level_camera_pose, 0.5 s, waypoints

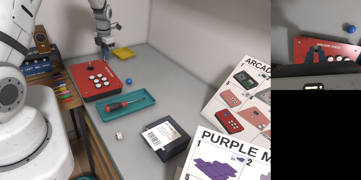R -136 444 811, 0 100 0, 69 0 -72, 13. Base. Camera 554, 4 63 77, 100 -6 0
R466611453500600500569500428013 B500500500

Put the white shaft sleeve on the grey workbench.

R483627459500600501569500428000
